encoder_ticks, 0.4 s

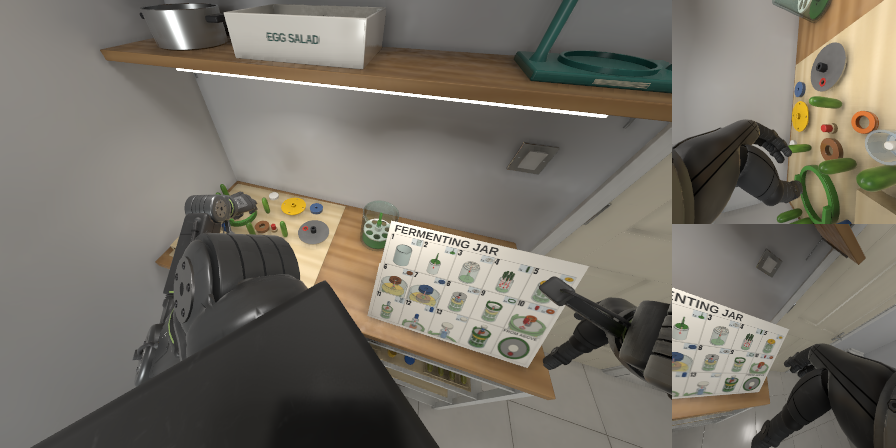R joints 134 22 -117 132 -101 68 -69, 401 -28 1217, 0 0 -100, 100 0 0, 81, tips 13 -10 103, 18 89 104, 3 90 105, -11 90 102, -24 88 86. L joints -36 13 76 114 46 -61 -55, 118 659 1021, -13 56 -82, -97 -22 0, 31, tips 12 -18 104, 20 -61 105, 5 -61 105, -8 -34 55, -18 -33 50. Torso joints 872. Base. Head 57 48. Camera 94 68 1540, 36 56 -74, 84 -54 0
3576,2302,720,3555,894,2820,1260,81,13,-10,103,18,89,104,3,90,105,-11,90,102,-24,88,86,1635,2192,2917,3348,2572,1348,1418,31,12,-18,104,20,-61,105,5,-61,105,-8,-34,55,-18,-33,50,872,0,0,2048,2699,2594

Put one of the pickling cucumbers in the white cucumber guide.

3576,2301,720,3555,893,2820,1261,81,13,-10,103,18,89,104,3,90,105,-11,90,102,-24,88,86,1505,2204,2886,3352,2681,1344,1484,31,12,-18,104,19,-62,105,5,-61,105,-8,-34,54,-18,-33,49,872,0,0,2048,2699,2594
